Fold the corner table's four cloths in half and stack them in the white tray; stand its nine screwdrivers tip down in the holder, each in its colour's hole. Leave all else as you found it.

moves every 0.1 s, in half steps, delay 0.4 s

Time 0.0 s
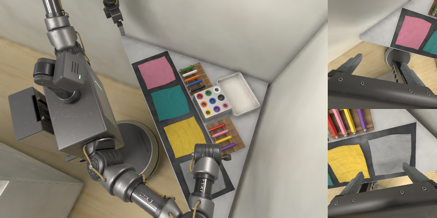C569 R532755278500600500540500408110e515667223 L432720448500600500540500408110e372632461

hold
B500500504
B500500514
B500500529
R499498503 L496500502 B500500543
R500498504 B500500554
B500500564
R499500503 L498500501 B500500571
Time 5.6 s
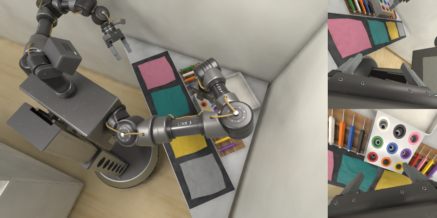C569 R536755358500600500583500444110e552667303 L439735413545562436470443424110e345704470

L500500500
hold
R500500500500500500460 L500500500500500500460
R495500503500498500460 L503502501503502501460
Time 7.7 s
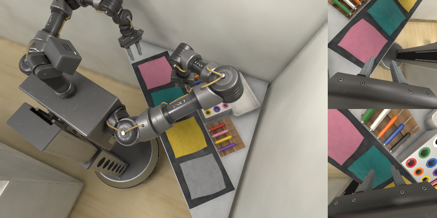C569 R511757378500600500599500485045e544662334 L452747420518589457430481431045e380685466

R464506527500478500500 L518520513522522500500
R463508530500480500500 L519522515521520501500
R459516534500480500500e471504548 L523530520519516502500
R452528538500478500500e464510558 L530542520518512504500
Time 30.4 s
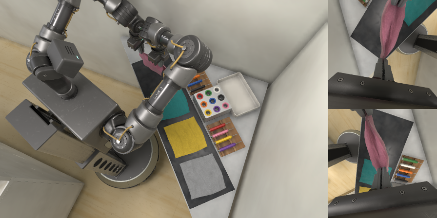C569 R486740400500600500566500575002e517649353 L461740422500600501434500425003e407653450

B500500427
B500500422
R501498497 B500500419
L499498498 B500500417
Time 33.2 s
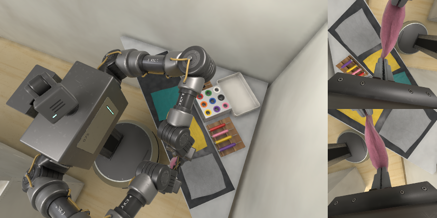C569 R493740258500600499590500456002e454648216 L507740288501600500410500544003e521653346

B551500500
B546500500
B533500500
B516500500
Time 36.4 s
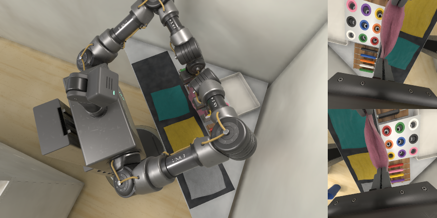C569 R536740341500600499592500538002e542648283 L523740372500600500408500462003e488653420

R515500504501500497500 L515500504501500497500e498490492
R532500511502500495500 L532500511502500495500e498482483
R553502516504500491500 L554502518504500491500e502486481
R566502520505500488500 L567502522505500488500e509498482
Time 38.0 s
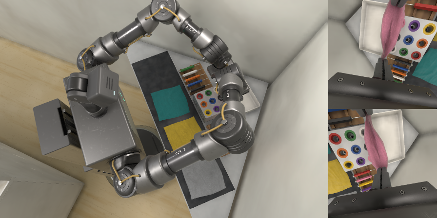C569 R575741353525596510589474536002e543653290 L562741384524597510410526464003e495656409

R557520525504500487500 L560522526504500487500
R557524525506500486500 L557522525506500486500
R555526524508500485500 L555528524506500486500
R551528521506500486500 L550530520506500486500
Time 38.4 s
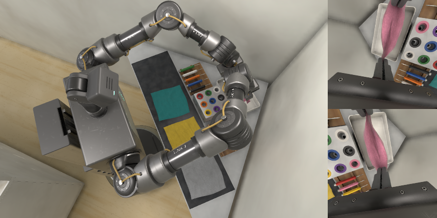C569 R589744359533593514586464535002e544658294 L576744390534593514413536465003e499661405

R538532517 L539532516
R526534512 L526534512500500496500
R517534507 L518536509
R512536505 L513536504
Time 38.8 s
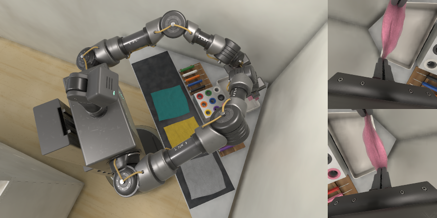C569 R601749364542589517582454533002e545666299 L588749395542589517417546467003e502669402

R509532504 L508530503
R508522503 L506522504
R503512501 L504512503
hold
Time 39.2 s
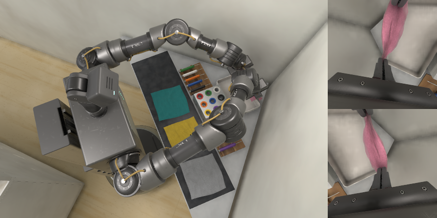C569 R606757366544588518581452533002e545674303 L594757397545588518419548467003e505677400

hold
hold
hold
hold
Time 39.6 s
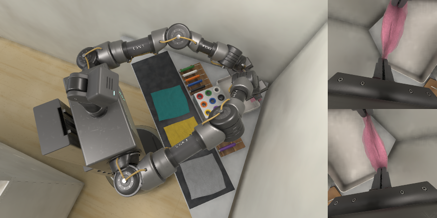C569 R607761367544588518581452533002e546678304 L595761398545588518419548467003e506681399

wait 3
R499504498 L497504499
R495508498 L494508496501500502500
R491514496499500503500 L489514496499500503500
R487518493498500505500 L487518496498500505500
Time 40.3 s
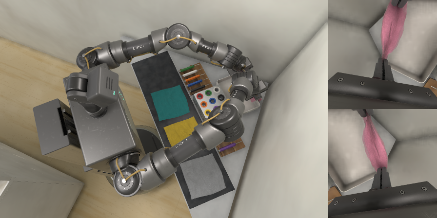C569 R607761367544588518581452533002e546678304 L595761398545588518419548467003e506681399

R486520494498500505500 L486520494498500505500
R484520495496500506500 L486518494498500505500
R483518493496500506500 L485516492496500506500
R483516493496500506500 L483516493497500508500
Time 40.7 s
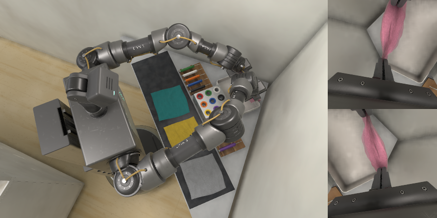C569 R606763366543588518582453533002e546679304 L593763397544588518418547467003e506682399

R482514491497500508500 L480516492497500508500
R480514492497500508500 L479516490497500508500
R479516490497500508500 L480516492496500509500
R480516492496500509500 L481516494497500508500
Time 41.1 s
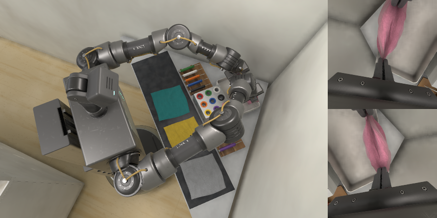C569 R603767365539591516584458534002e546681304 L590767396539591516416542466003e506684399

R480516492496500509500 L481516494497500508500
R481518494496500509500 L480516492497500508500
R483518493497500508500 L483516493496500509500
R485518492497500508500e503518501 L483518493496498509500
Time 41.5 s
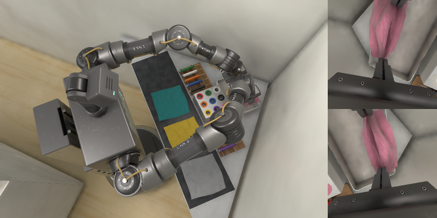C569 R599770363534593514586463535002e547682303 L586770394534593514413536466003e506685399

R484518490496500509500e504522498 L483518493496500509500
R483518493496500509500 L483518493497500508500
R483518493497500508500 L483518493497500508500
R483518493497500508500 L483520493497500508500
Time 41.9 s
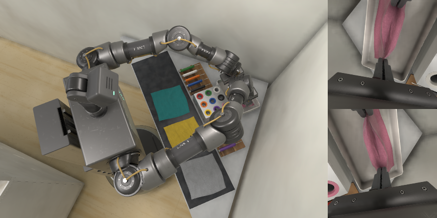C569 R595774361528595512588470536002e547683304 L583774392528595511411530465003e506686399

R483518493496500509500 L483518493496500509500
R483518493496500509500 L485518492496500509500
R487514496496500506500 L487514496497500508500
R491510496497502504500 L489510496
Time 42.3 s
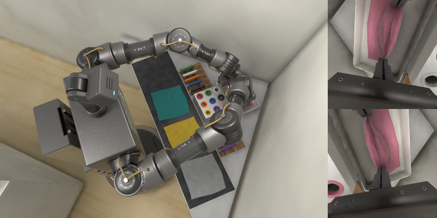C569 R592778360522597509590476536002e547687304 L579778391522597509410524464003e507688399

R494506496499500503500 L495504498
hold
hold
hold
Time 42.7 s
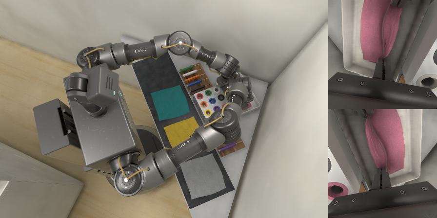C569 R589781359517598507591482537002e547689305 L576781390517598507409518463003e507691397

Le498512501
hold
Le499516503
R499498498498502501500 L497500499499500503500
R494500496498502505500 L494502496498500505500
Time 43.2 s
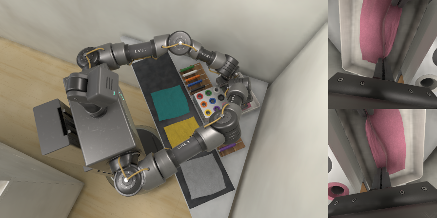C569 R588782358516598507591483537002e547690305 L576782389517598507409518463003e507691398

R491502496497500508500 L490500494497500508500e503510483
R488502495496500509500 L488502495496500509500e501514484
R489502496496500506500 L489502496497500508500
hold
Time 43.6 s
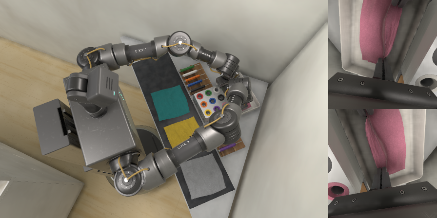C569 R588782358516599506591483537002e547690305 L576782389516599506409517463003e507694398

L497500499
hold
hold
R500500500501500502513 L500500500498500501512
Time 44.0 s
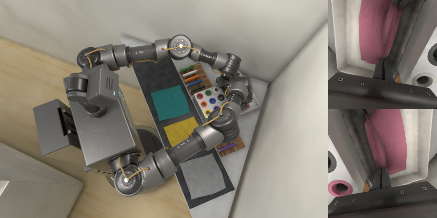C569 R586782357510599504592489537002e546691306 L574782389510599504408511463003e508696395

hold
R500500500500500500500 L500500500500500500500
hold
hold
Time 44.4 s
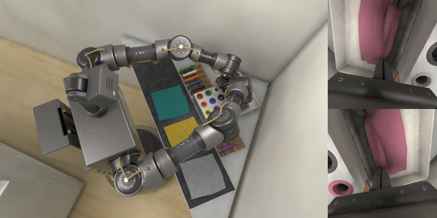C569 R586782357510599504592489537002e546691306 L573782388510599504408511463003e508696394

hold
hold
hold
hold
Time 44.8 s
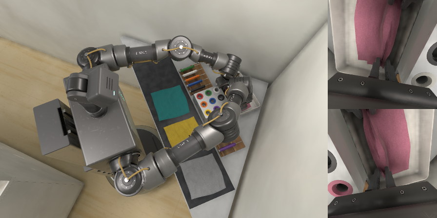C569 R586782357510599504592489537015e546691306 L573782388510599504408510463015e508697394

hold
R500492500 L500492500
R502484499501500497500 L500484500501500497500
R503474501 L503476501
R503468501500500496500 L503470501503500496500
R504464503502500495500 L504464503502500495500
R504466500 L504464503502500495500
R505464502503500496500 L504466503
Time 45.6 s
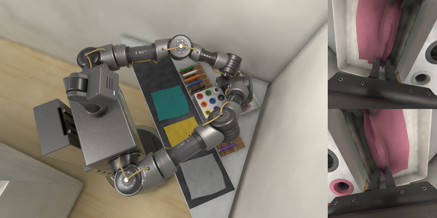C569 R586781357510599504592489537015e546690306 L574781389510599504408511463015e508695395

R505468502502500495500 L505468502503500496500
R505474502 L505472502
R504480503 L503480501501500497500
R501488502 L503488501
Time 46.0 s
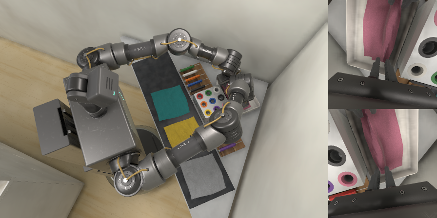C569 R587774358513599505592486537015e547685304 L574774389514599505408515463015e507690398

hold
hold
hold
R508504503503500496496 L505504502501500497496
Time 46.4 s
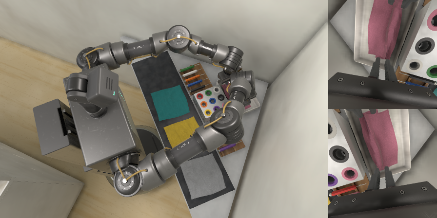C569 R588768358516599506592483537015e547681303 L575768389516599507409517463015e506687399

R515506508503500492500 L514508506503500492500
R524510512504500489500 L523512511504500489500
R532514515506500486497 L530514512504500487497
R534516514506500486500 L535514512505500484500
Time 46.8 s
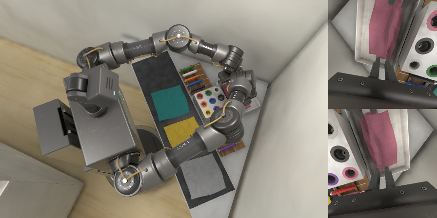C569 R588768358516599506592483537015e547681303 L576768389516598507409517463015e506686399

R537516515507500483497 L535514512507500483497
R535516516507500483500 L533516512507500483500
R534516514507500483500 L533516512507500483500
R531518513506500486500 L530520512506500486500
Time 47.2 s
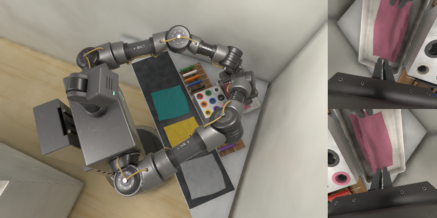C569 R593770361523597509590476536006e547683304 L580770391523597509410524464005e507688400

R526524512505500488500 L525526510505500488500
R520530508504500489500 L519530506504500491500
R514532506503500492500 L514532506503500492500
R507528505502500495500 L509528504502500495500
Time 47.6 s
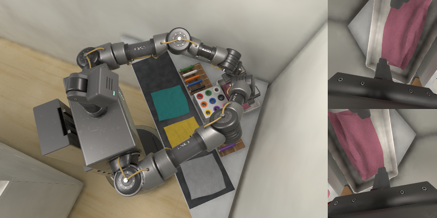C569 R600773364534593513587464534000e547687304 L587773394534593514414537465000e507692400

R505520502 L504520504502500495500
R501512502501500497500 L502510499501500497500
R500502500
L500498500
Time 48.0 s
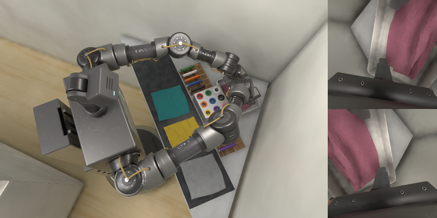C569 R605779366540590516584456533000e547693306 L592779395540590516416544467000e507698399

hold
hold
hold
R500500500 L500500500
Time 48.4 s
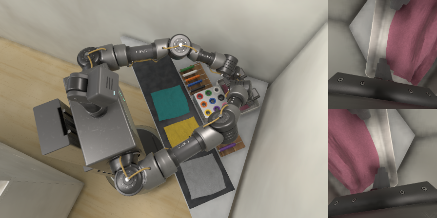C569 R605782366542589517583455533000e546696306 L592782396542589517417545467000e507700399

R500502500 L499502498
R497504499 L497504499
R497504499499500503500 L497504499499500503500
R497504499 L497504499
R497506499 L499504498
L497504499
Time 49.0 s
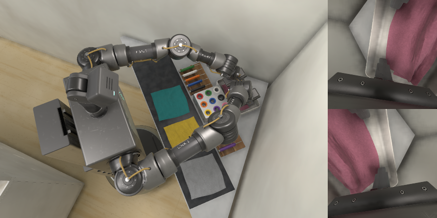C569 R605782366542589517583455533000e546696306 L592782396542589517417545467000e507700399

R497502499
hold
R500502500
hold
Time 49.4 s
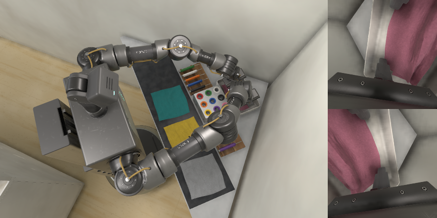C569 R605783366541590516583456533000e546696306 L592783396541590517417544467000e507701398

hold
R500502500499500503500 L497504499499500503500
L496504497497500504500
R497502499 L494504496498500505500
R496502497499498503500 L491504496496500506500
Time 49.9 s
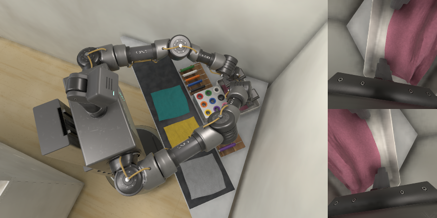C569 R605784366541590516583456533000e546697306 L592783395541590517417545467000e507701398

R496502497 L489502496497500508500
R497502499499500503500 L489502496497500508500
R496502500 L491502496499500507500
R495502498497500504500 L491502496496500506500
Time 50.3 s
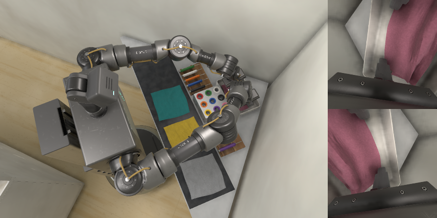C569 R604784366540590516584457533000e546697306 L591783395539591516416542466000e507701397

L489502496496500506500
R497502499499500503500 L489502496496500506500
R497502499499500503500 L492502497498500505500
R497502499 L495502498
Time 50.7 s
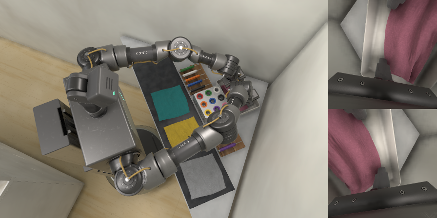C569 R604784365539591516584458534000e546697306 L589784394535593514414537465000e507701396

L497502499499500503500
hold
hold
L502502499502500499500
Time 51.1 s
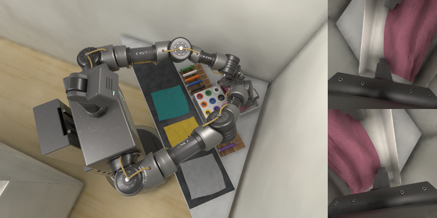C569 R603784365537592515585460534000e546697307 L587784394531594512413534465000e508700395

R503502501 L505502502501500497500
R505502502501500497500 L509502504502500495500
R508500503502500495500e502494499 L512502505504500494500
R511500504 L513502504504500494500
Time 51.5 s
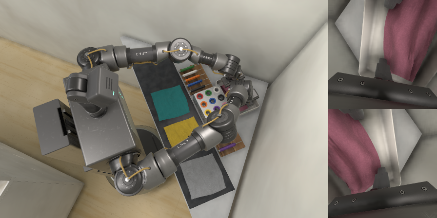C569 R603784365537592515585460534000e546697307 L587784394530594512412533465000e508701394

R511502504503500496500 L514502506503500492500
R509502504502500495500 L514502506503500492500
R508500503502500495500 L514502506503500492500
R509500504502500495500 L514502506503500492500
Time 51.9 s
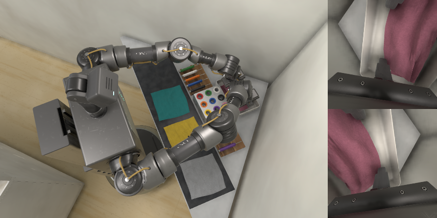C569 R604784365539591515584458534000e546696307 L589784394534593514414536465000e508701395

R511502504503500496500 L513502507504500494500
R508502503501500497500 L510502506502500495500
R505502502501500497500e503512496 L508502503502500495500
L505502502501500497500
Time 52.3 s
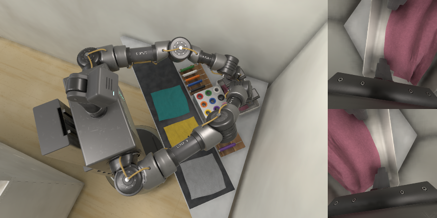C569 R605784366542589516583455534000e546696307 L591783395539591516416542466000e507701396

hold
hold
L501502502
R500500500 L501500502
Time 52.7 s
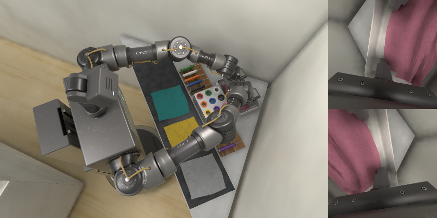C569 R607784367543588517582453533000e546698307 L593783396542589517417545467000e507702397

R500492500 L500494500
R497484499499500503500 L497486499498500501500
R495478498 L495480498499500503500
R495480498 L495480498
